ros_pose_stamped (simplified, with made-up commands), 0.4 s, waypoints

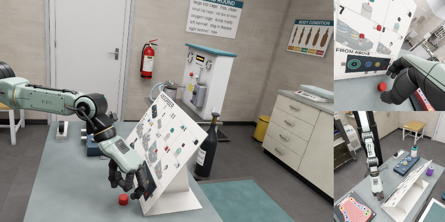R 812 18 57, 0 0 -100, 99 -11 0, 54, tips 19 20 149, 31 92 150, 8 93 149, -13 48 79. Base. Camera 1038 -528 524, -23 92 -33, 95 29 15
pose: {position: {x: 0.8121, y: 0.0184, z: 0.0574}, orientation: {x: 0.745, y: 0.667, z: -0.003, w: 0.000}}
gripper: {position: 0.0538}
thumb: {thumb_x: 0.0194, thumb_y: 0.0196, thumb_z: 0.1489}
index: {index_x: 0.0310, index_y: 0.0922, index_z: 0.1497}
middle: {middle_x: 0.0080, middle_y: 0.0928, middle_z: 0.1495}
ring: {ring_x: -0.0132, ring_y: 0.0481, ring_z: 0.0793}
base: {forward: 0.0000, left: 0.0000, turn_left: 0.000}

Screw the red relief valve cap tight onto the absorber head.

pose: {position: {x: 0.8117, y: 0.0193, z: 0.0391}, orientation: {x: 0.745, y: 0.667, z: -0.002, w: 0.001}}
gripper: {position: 0.0442}
thumb: {thumb_x: 0.0194, thumb_y: 0.0246, thumb_z: 0.1489}
index: {index_x: 0.0310, index_y: 0.0872, index_z: 0.1497}
middle: {middle_x: 0.0080, middle_y: 0.0888, middle_z: 0.1495}
ring: {ring_x: -0.0132, ring_y: 0.0481, ring_z: 0.0794}
base: {forward: 0.0001, left: 0.0000, turn_left: 0.000}
